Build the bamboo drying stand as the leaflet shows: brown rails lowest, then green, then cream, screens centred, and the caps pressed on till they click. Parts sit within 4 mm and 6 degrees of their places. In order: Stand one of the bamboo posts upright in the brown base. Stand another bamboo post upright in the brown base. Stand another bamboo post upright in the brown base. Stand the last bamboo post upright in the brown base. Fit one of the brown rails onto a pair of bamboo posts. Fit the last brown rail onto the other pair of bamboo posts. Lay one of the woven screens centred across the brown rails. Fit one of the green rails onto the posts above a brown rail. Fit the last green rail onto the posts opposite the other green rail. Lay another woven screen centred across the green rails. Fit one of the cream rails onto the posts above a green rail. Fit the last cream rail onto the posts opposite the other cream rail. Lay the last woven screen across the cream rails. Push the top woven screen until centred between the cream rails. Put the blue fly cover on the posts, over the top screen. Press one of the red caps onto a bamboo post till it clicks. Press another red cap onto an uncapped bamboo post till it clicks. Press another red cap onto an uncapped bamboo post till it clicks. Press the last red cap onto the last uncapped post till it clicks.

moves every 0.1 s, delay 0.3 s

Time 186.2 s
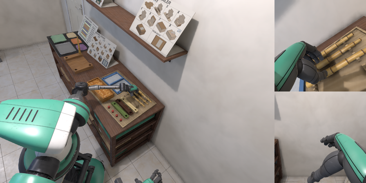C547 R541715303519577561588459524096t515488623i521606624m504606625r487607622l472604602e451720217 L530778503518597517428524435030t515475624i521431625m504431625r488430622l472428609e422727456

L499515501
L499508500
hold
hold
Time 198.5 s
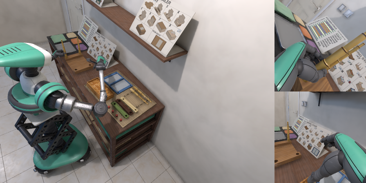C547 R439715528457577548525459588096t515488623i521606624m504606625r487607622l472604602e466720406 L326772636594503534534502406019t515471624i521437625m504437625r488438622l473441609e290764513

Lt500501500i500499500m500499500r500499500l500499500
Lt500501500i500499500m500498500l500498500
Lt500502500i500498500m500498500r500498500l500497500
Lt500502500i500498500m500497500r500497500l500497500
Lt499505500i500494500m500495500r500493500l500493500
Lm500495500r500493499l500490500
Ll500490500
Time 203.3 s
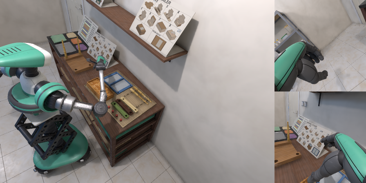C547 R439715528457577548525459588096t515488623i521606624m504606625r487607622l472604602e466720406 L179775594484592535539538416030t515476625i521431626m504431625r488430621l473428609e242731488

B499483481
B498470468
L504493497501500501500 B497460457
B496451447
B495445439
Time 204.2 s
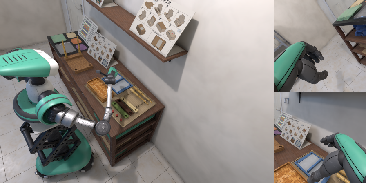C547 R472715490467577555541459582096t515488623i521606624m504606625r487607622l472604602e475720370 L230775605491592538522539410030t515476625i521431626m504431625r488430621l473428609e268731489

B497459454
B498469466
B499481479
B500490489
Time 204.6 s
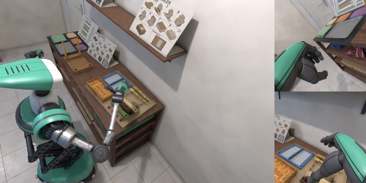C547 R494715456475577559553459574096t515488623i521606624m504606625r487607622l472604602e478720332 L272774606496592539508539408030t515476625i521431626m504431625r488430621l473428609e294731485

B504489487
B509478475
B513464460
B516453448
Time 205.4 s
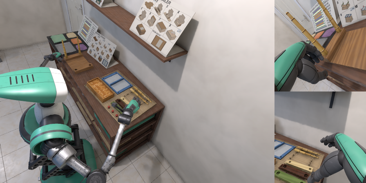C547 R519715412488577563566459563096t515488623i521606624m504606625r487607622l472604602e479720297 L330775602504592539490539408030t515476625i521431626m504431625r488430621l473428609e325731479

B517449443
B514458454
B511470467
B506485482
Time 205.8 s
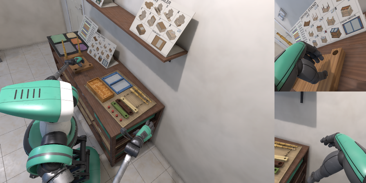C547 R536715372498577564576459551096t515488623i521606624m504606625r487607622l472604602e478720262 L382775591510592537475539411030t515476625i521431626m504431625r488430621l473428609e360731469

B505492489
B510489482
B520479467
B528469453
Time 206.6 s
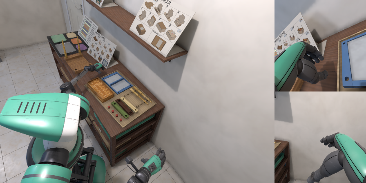C547 R551715324512577563585459534096t515488623i521606624m504606625r487607622l472604602e472720230 L446776570518592534457539418030t515476625i521431626m504431625r488430621l473428609e396731456

B537456434
B533462443
B526471455
B518481470
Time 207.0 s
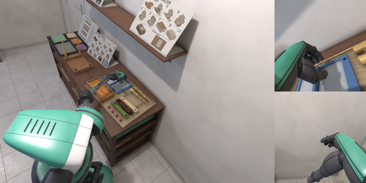C547 R561715277524577559590459517096t515488623i521606624m504606625r487607622l472604602e465720202 L506775539524592530442539428030t515476625i521431626m504431625r488430621l473428609e434731439

B508492486
hold
hold
hold
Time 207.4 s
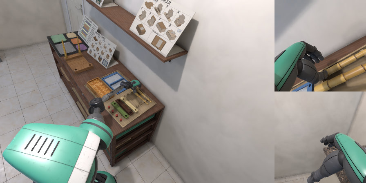C547 R563715250530576557591459507096t515488623i521606624m504606625r487607622l472604602e457720184 L536774517527592528435539435030t515476625i521431626m504431625r488430621l473428609e457731423

hold
hold
hold
hold
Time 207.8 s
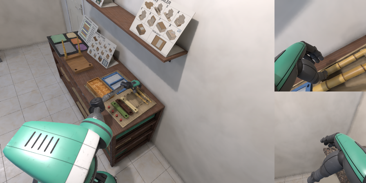C547 R562715251531577556591459506096t515488623i521606624m504606625r487607622l472604602e456720184 L537775517528592527434539435030t515476625i521431626m504431625r488430621l473428609e458731422

L499507498
L499514494
L499523491
L498530491
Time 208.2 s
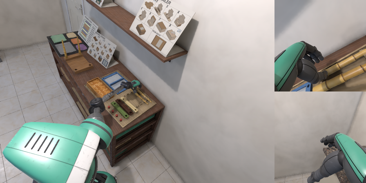C547 R562715251530577556591459506096t515488623i521606624m504606625r487607622l472604602e456720184 L537775517528592527434539435030t515476625i521431626m504431625r488430621l473428609e458731422

L498532495
L498528498
L499521500
L499515500
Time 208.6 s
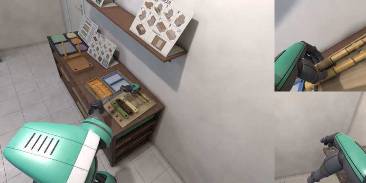C547 R562715250530577556591459506096t515488623i521606624m504606625r487607622l472604602e456720184 L537786514528592527434539436030t515476625i521431626m504431625r488430621l473428609e457735420

L500507500
hold
hold
Lt500498500i500503500m500503500r500502500l500503500
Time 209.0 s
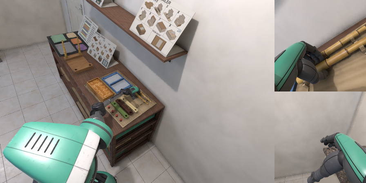C547 R562715251530577556591459506096t515488623i521606624m504606625r487607622l472604602e456720184 L537793513528592527434539436030t515476625i521431626m504431625r488430621l473428609e460739419

Lt500496500i500506500m500505500r500504500l500505500
Lt500496500m500505500
Lt500496500i500506500m500505500r500504500l500505500
Lt499500500i500502500m500501500r500505500l500506500
Lt500493498i500504499m500502499r500507500
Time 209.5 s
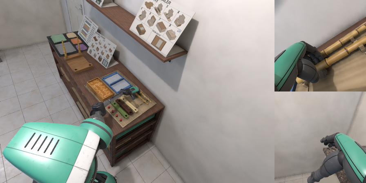C547 R562715250530577556591459506096t515488623i521606624m504606625r487607622l472604602e456720184 L537794513528592527434539436023t515472624i521435626m504434626r488433621l473432609e461739419

Lt501487496i500507497m500503498r500502500
Lt502482495i499509497m500504498r500502499
Lr500503499l500501500
Li499509497m500505498r500503499l500502500
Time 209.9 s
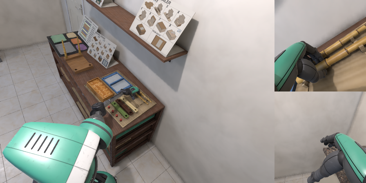C547 R562715250530577556591459506096t515488623i521606624m504606625r487607622l472604602e456720184 L537794513528592527434539436021t515472624i521437626m504436626r488436622l473438609e461739419

Li500510497
L500500500500500500500l500501500
hold
hold
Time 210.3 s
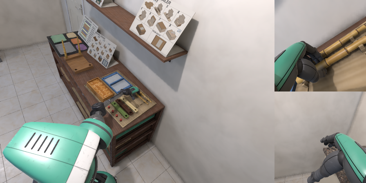C547 R562715250530577556591459506096t515488623i521606624m504606625r487607622l472604602e456720184 L537794513527592527434539436019t515470624i521437625m504436625r487436622l473439609e461739419

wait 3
L500500499
hold
hold
L500500500
hold
L500495500
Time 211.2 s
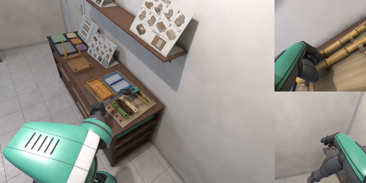C547 R562715251530577556591459506096t515488623i521606624m504606625r487607622l472604602e456720184 L537794513527592527434539436019t515470624i521437625m504436625r487436622l473439609e461739419

L501487499
L501473499
L500459498
L504451494499501499500t500483495m500504499l500501500
L511451486496501497500
L520457478493500494500e494498499
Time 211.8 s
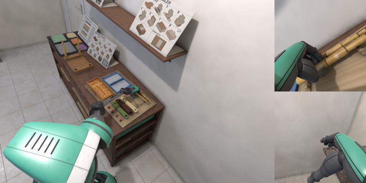C547 R562715251530577556591459506096t515488623i521606624m504606625r487607622l472604602e456720184 L537789513527592527434539436019t516470624i521437625m504436625r488437622l473440609e458737419

L526467470491499491500e498507496
L531474465489500489500
L532478463488500489500
L533478462488500489500
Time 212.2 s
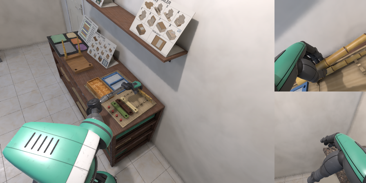C547 R562715250530577556591459506096t515488623i521606624m504606625r487607622l472604602e456720184 L541770508532592523435538434019t516470624i521437625m504436625r487437621l473441609e453732420

L533480462488500489500
L534483462488500488500
L534487461488500488500
L534489461488500488500
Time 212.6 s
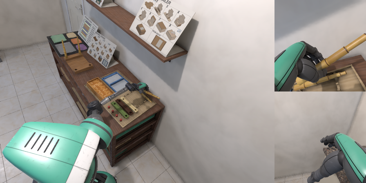C547 R562715251530577556591459506096t515488623i521606624m504606625r487607622l472604602e456720184 L556760494546588509443538427019t516470624i521437625m504436625r487437621l473441609e454736419

L535492460487500488500
L535495460487500488500e515514493
L535498460487500488500
L535500461488499488500
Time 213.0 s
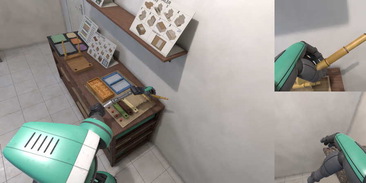C547 R562715251530577556591459506096t515488623i521606624m504606625r487607622l472604602e456720184 L569754480559581498448535422019t516470624i521437625m504436625r487437621l473441609e459742417

L535501461488499488500
L535501461487500488500
L535501461487500487500
L535502461487499487500
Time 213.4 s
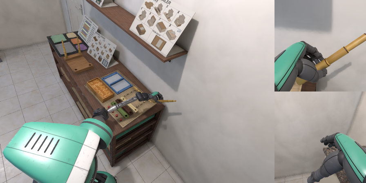C547 R562715250530577556591459506096t515488623i521606624m504606625r487607622l472604602e456720184 L587752461574566484456529415019t516470624i521437625m504436625r487437621l473441609e466748413

L535503461488499488500
L536502462488499488500t499483494m500503499r501503499
L536502462488499488500
L536502461487499487500
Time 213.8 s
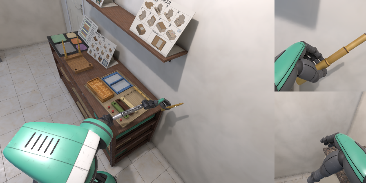C547 R562715251530577556591459506096t515488623i521606624m504606625r487607622l472604602e456720184 L603752444584547474461521410019t516470624i521437625m504436625r487437621l473441609e477758404

L536502461487499487500
L536503462488499488500
L536503462488499488500
L532502466489499490500
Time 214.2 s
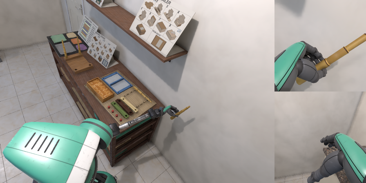C547 R562715251530577556591459506096t515488623i521606624m504606625r487607622l472604602e456720184 L617752430590530469464513408019t515470624i521437625m504436625r488437621l473441609e491765389

L524502473492500492500
L514501485495500495500
L505501494
hold
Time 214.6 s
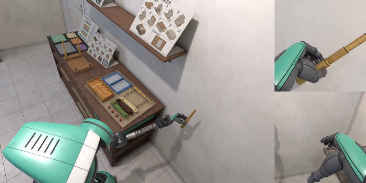C547 R562715250530577556591459506096t515488623i521606624m504606625r487607622l472604602e456720184 L635752411594506466466502406019t515470624i521437625m504436625r488437621l473441609e504765373

hold
hold
B499501502
B494506511
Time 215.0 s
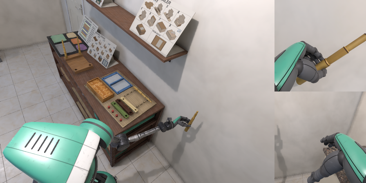C547 R562715250530577556591459506096t515488623i521606624m504606625r487607622l472604602e456720184 L639752407594500466466500406019t515470624i521437625m504436625r488437621l473441609e507764370

B487513524
B479519536
B473525547
B468529556
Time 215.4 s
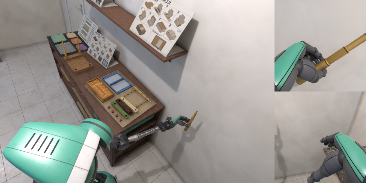C547 R562715251530577557591459507096t515488623i521606624m504606625r487607622l472604602e457720185 L638752408594500467467500406019t515470624i521437625m504436625r488437621l473441609e506764372

B464533562
B461534566
L499498500 B460535568
B461534567
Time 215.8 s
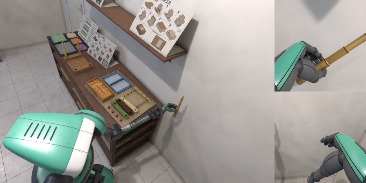C547 R561715281522577560589459519096t515488623i521606624m504606625r487607622l472604602e466720200 L616752447598500480480500402019t515470624i521437625m504436625r488437621l473441609e490764392

B463533563
B467529557
B473525548
B480519537
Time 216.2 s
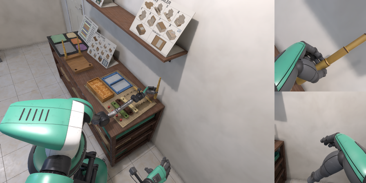C547 R554715318512577563585459533096t515488623i521606624m504606625r487607622l472604602e474720225 L580752490600500496496500400019t515470624i521437625m504436625r488437621l473441609e462764418

B486513524
B493507512
B497506508
L502499498500499500500 B497511515
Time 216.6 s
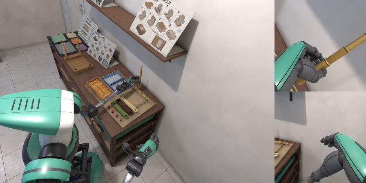C547 R541714352502577564578459547096t515488623i521606624m504606625r487607622l472604602e478720244 L539752526599500512512500401019t515470624i521437625m504436625r488437621l473441609e439764434

B494521528
B491530540
B488537550
B485542558
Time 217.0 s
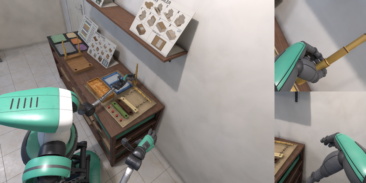C547 R539715359499577564577459550096t515488623i521606624m504606625r487607622l472604602e479720250 L530752533599500517517500401019t515470624i521437625m504436625r488437621l473441609e433764437

B484546565
L499499499 B483549568
B483549568
B483548566
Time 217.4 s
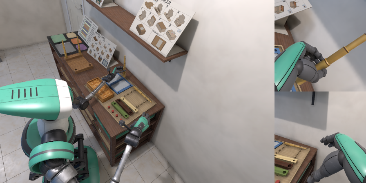C547 R529715391490577563569459560096t515488623i521606624m504606625r487607622l472604602e485720274 L496752563595500530530500405019t515470624i521437625m504436625r488437621l473441609e414764453

Lt500484495i499509497m501504499r500504498 B485544561
B487539554
B489532544
Lm500503499r500502499 B492524533
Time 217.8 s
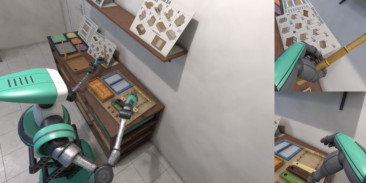C547 R508715432478577560556459572096t515488623i521606624m504606625r487607622l472604602e487720309 L443753594588500548548500412019t515470624i521437625m504436625r488437621l473441609e383764471

B496515520
hold
hold
hold
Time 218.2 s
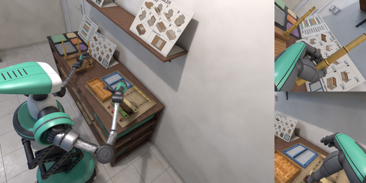C547 R489715457471577557546459579096t515488623i521606624m504606625r487607622l472604602e484720332 L403753609581500559559499419019t515470624i520437625m504436625r488437621l473441609e360764479

hold
hold
hold
hold
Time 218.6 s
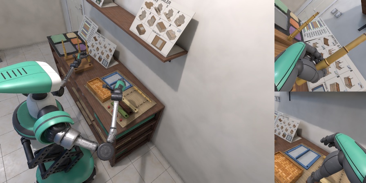C547 R488715459470577557545459579096t515488623i521606624m504606625r487607622l472604602e484720335 L400752610580500560560500420019t515470624i520437625m504436625r488437621l473441609e358764480

hold
L502505500501500501500
L503513501501501502500
L504522501501501502500
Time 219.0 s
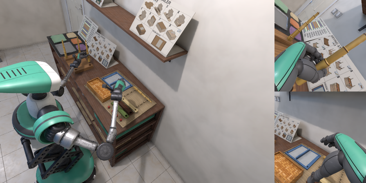C547 R487715460470577557545459579096t515488623i521606624m504606625r487607622l472604602e484720335 L399752611580500560560500420019t515470624i520437625m504436625r488437621l473441609e358764480

L504525501501501502500
L504523500
L501516500
hold
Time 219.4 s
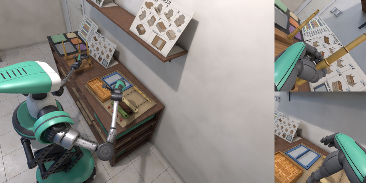C547 R487715460470577557545459579096t515488623i521606624m504606625r487607622l472604602e484720335 L400757611580501560559502420019t515470624i520437625m504436625r488437621l473441609e356764481

hold
L500499500
hold
hold
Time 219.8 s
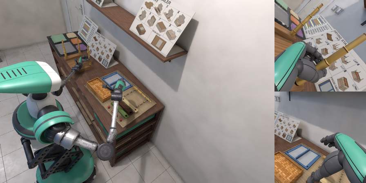C547 R487715460470577557545459579096t515488623i521606624m504606625r487607622l472604602e484720335 L401764611581502559559503419019t515470624i520437625m504436625r488437621l473441609e354764482

L500501501
L500503501501500501500
L500505501
L499506500
hold
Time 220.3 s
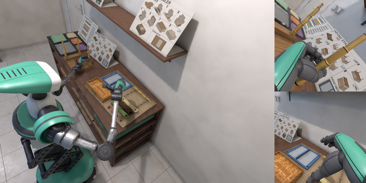C547 R487715460470577557545459579096t515488623i521606624m504606625r487607622l472604602e484720335 L401765611581502559559503419019t515470624i520437625m504436625r488437621l473441609e354763482

L500504500499500500500t498484496i500509498r500501500
hold
L501504500
hold
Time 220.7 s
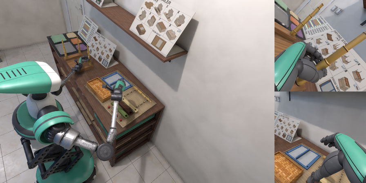C547 R487715459470577557545459579096t515488623i521606624m504606625r487607622l472604602e484720335 L401766611581501559559505419019t516470624i520436625m504436625r488437621l473441609e353763483

L500500500
L500496500
L500496500
hold
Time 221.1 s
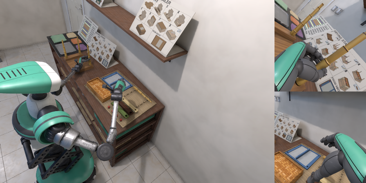C547 R487715459470577557545459579096t515488623i521606624m504606625r487607622l472604602e484720335 L401766611581501559559504419019t516469624i521436626m504436626r488436621l473441609e353763483

hold
hold
L500499500
L500499500
L499498500
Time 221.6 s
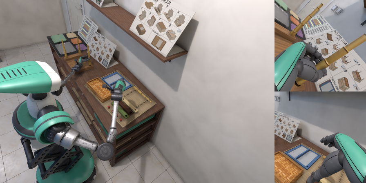C547 R487715460470577557545459579096t515488623i521606624m504606625r487607622l472604602e484720335 L401765611581502559559504419019t515470624i521436626m504436626r488436621l473440609e354763482

hold
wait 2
L500501499499500499500
L500502499
L500505499
